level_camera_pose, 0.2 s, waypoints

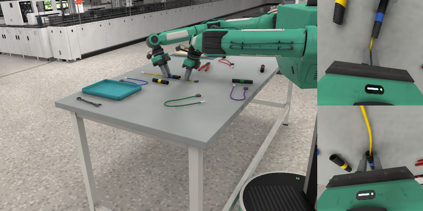R 24 450 1500, 34 90 -26, 61 0 79, 20. L 125 451 1425, -28 94 19, 53 -1 85, 4. Base. Camera 466, -2 39 92, 100 6 0
R506613625534590474561500579020 L531613606472594519553499585004 B500500500

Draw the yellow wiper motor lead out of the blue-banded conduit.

R506612625534591474561500579000 L539610596481594528582499558000 B500500501
